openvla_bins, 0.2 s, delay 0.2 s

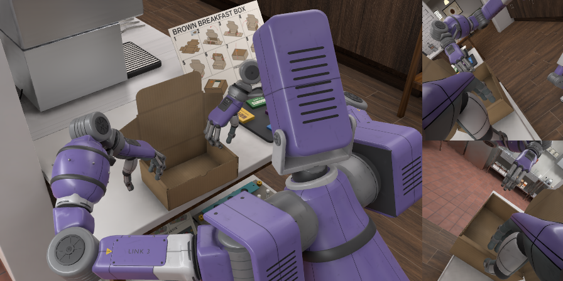R 39 4 1369, 2 80 60, -82 36 -45, 19, tips 16 32 122, 21 65 124, 4 68 124, -12 66 122. L -171 101 1181, 2 80 60, -82 35 -44, 67, tips 15 -9 125, 21 -82 125, 4 -100 125, -12 -81 121. Base. Camera 1783, -2 -80 -60

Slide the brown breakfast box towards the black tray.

128 130 129 128 128 128 46 128 129 128 128 126 128 128 126 128 128 128 128 128 128 128 128 128 128 144 128 132 128 128 130 128 128 131 128 128 124 128 128 128 128
